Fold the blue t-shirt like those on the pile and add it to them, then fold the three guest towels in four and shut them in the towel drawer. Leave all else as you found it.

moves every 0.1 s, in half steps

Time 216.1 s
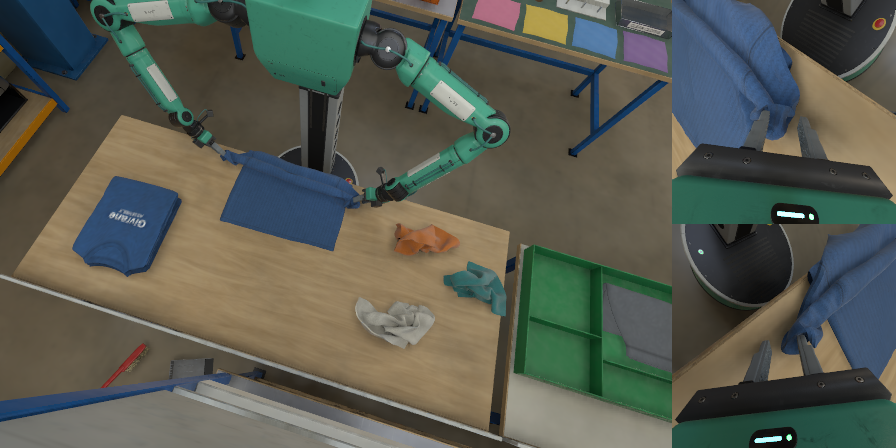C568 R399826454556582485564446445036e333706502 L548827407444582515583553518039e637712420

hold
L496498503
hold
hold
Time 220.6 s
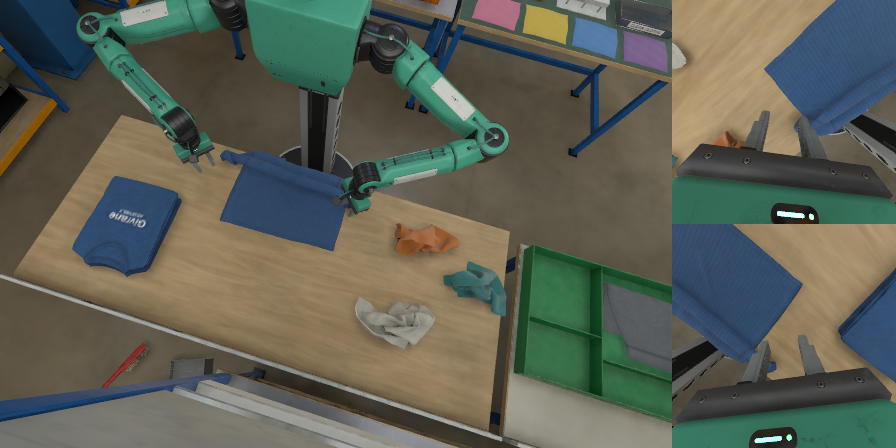C568 R405769402512599491418505444039e335702471 L531770370486599499456495590039e626704399

R512482474505532503500 L484484487503468495500
R512482474505532503500 L484484487503468495500
R512484474505532503500 L483484486503468495500
R513486475505530503500 L483486486503468495500
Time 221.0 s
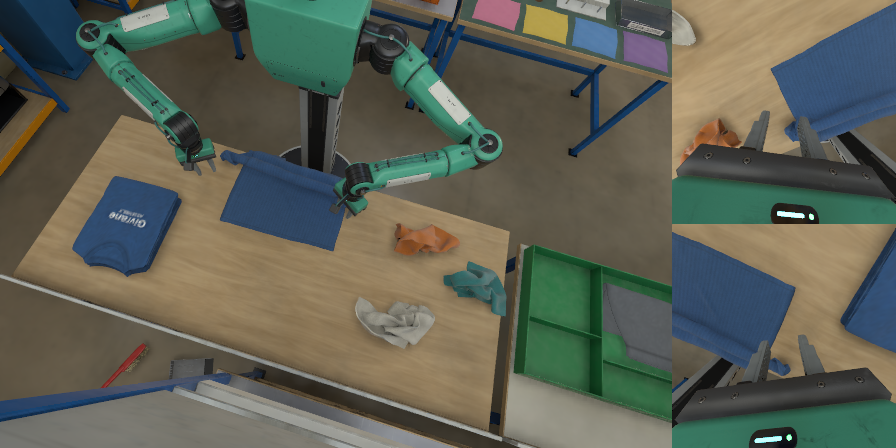C568 R408765395507600493405505469039e337701462 L527766366491600498433495574039e620705394

R512486474506530506500 L484486487503468495500
R512486474506532506500 L484488487503468495500
R513486475505532503500 L484488487501468494500
R515488476504532502500 L484488487501468494500e470498475
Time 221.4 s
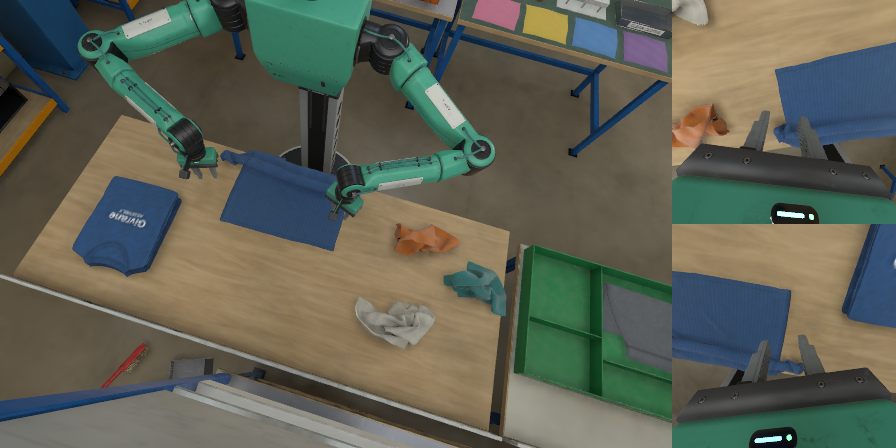C568 R410763390503600496401503489039e341702453 L523764362495600499418497558039e615706389

R512490477504530505500 L484490487503470495500e472494476
R510490481504528505500 L486492488502474496500e474502481
R509492484504522502500 L489494492502480496500e476506485
R506494489502516501500 L493494496501484498500e483502489
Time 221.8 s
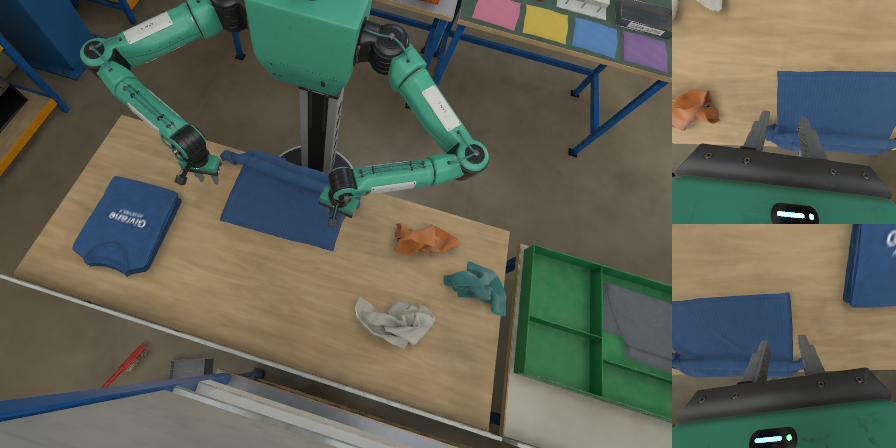C568 R413761384500600500401500513039e345702446 L520763359500600500407500537039e610706385

R502496496 L496496500
R502496501500502500500 L499496502500498500500
hold
L499498502
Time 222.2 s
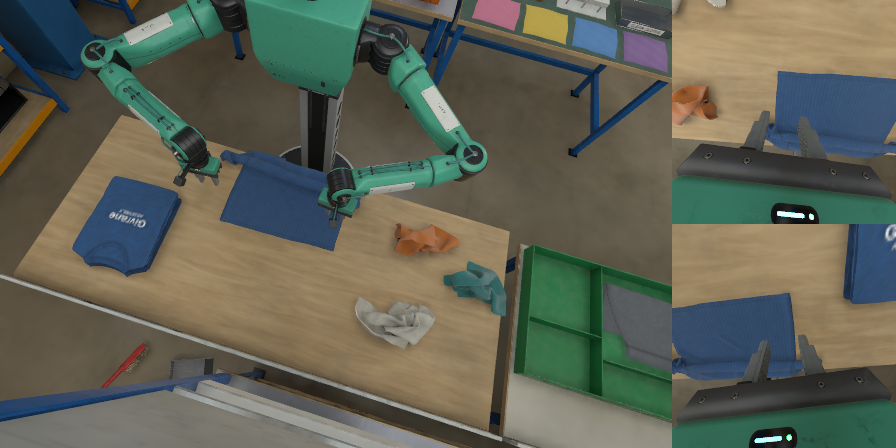C568 R413761384500600500401500517039e345702445 L520762359500600500406500534039e609706385

hold
hold
R499500502 L501500503
L500500504
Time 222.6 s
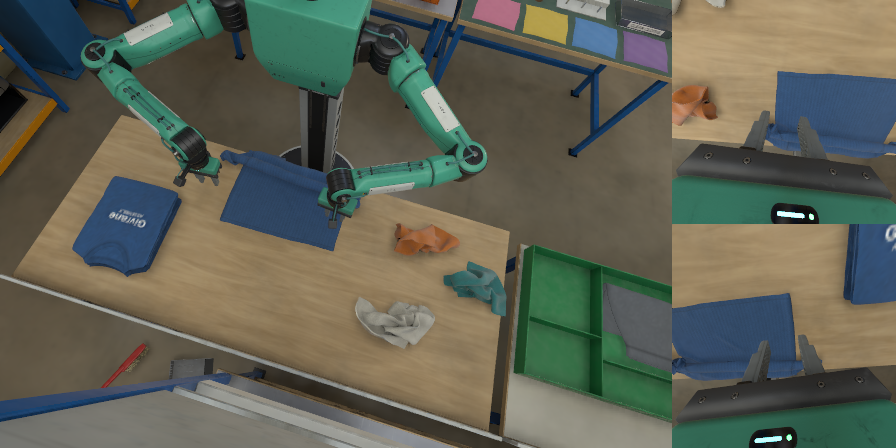C568 R413761383500600500401500517039e345702445 L519762358500600500406500534039e609706384

hold
hold
hold
R501502503 L499502502
R501510503e501510498 L499510502e496512498
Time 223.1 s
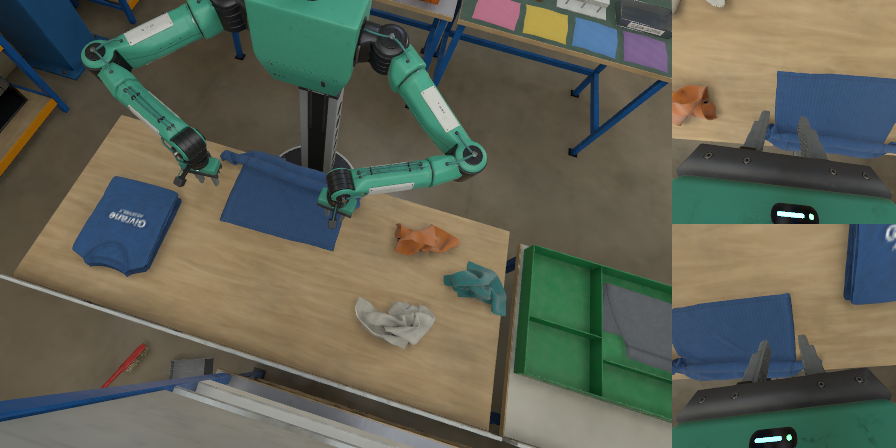C568 R413761383500600500401500517039e345702446 L519763359500600500406500534039e609706384

R501522503e501522498 L501522503e496526498
R499534502e501536498 L502534501e496536498
R499544502e501542498 L502542501e496542498
R499550502e501546498 L501548503e496548498
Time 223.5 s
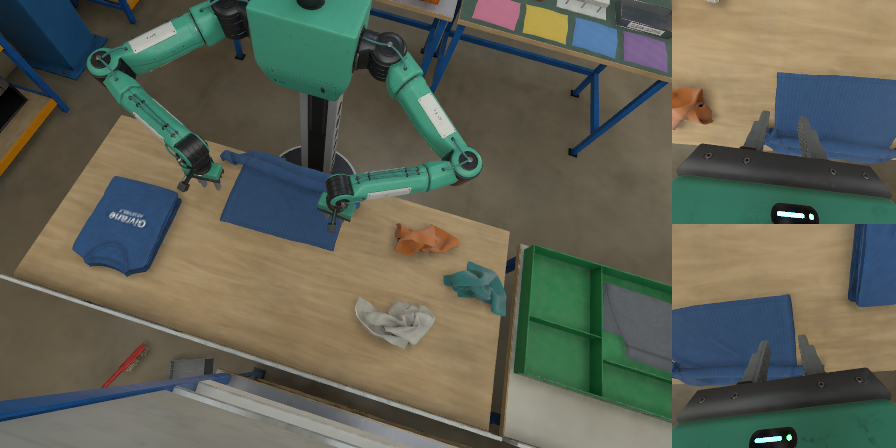C568 R413770383500600500401500517039e345709446 L519772359500600500406500534039e609713385

R501546503e501548498 L501546503e496548498
R501544503e501548498 L499544502e496546498
R501542503e501544498 L499542502e496544498
R501540503e501542498 L501540503e496542498
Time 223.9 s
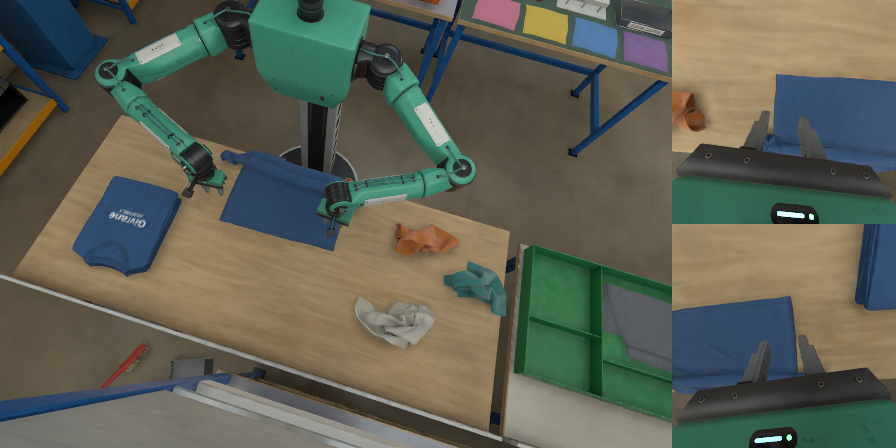C568 R413779384500600500401500517039e345719446 L519781359500600500406500534039e609723385

R501540503e501542498 L501540503e496542498
R501540503e501542498 L501540503e496544498
R499538502e501542498 L499538502e496544498
R499540502e501544498 L499540502e496542498
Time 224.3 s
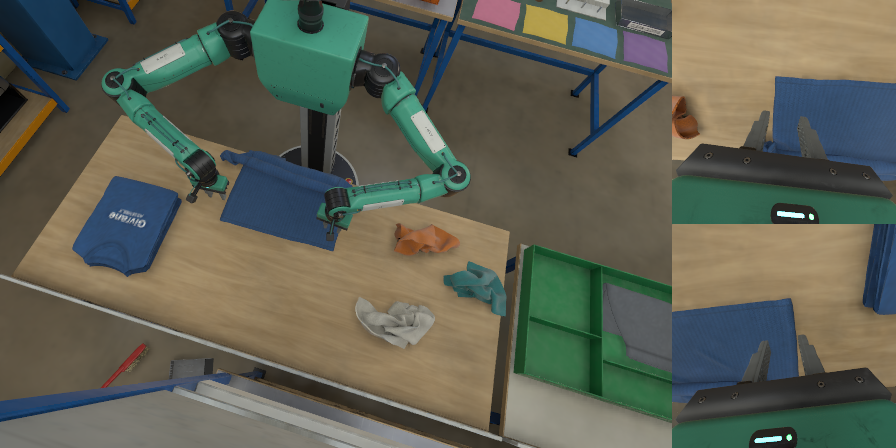C568 R413789384500600500401500517039e345728446 L519791359500600500406500534039e609732385

R501538503e502542496 L501538503e496540498
R501538503e502542496 L502538501e496542498
R501540503e502544496 L502540501e496544498
R499538502e501544498 L501538503e496544498
